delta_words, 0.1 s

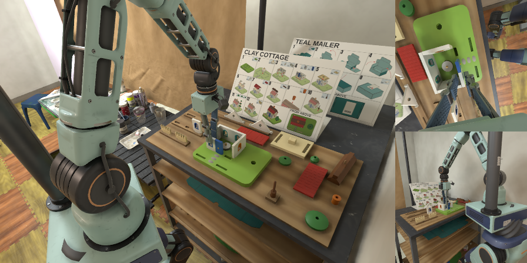R -5 501 622, 0 100 0, -66 0 -75, 20. Base. Camera 598, -7 61 79, 99 11 0

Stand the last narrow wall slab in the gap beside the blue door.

R left 6 up 35 away 11 tipaway 0
